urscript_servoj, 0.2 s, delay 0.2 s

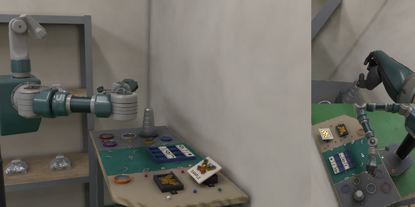R joints 90 39 -91 113 10 -24 82, 576 109 254, 48 57 -67, 44 50 75, 18, tips 17 24 107, 17 70 107, 7 43 74, -9 40 66, -21 39 60. Torso joints 662. Base. Camera -127 -1411 573, 48 85 -22, 87 -49 1
servoj([1.5715, 0.6814, -1.5858, 1.9657, 0.1672, -0.4204, 1.4271])
rq_move(207)
set_thumb([0.017, 0.024, 0.107])
set_index([0.017, 0.070, 0.107])
set_middle([0.007, 0.043, 0.074])
set_ring([-0.009, 0.040, 0.066])
set_little([-0.021, 0.039, 0.060])
set_torso([0.662])
set_base([0.000, 0.000, 0.0000])

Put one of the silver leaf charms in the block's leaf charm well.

servoj([1.3192, 0.8138, -1.3831, 2.1273, 0.2362, -0.9237, 1.5812])
set_thumb([0.017, 0.023, 0.106])
set_torso([0.661])
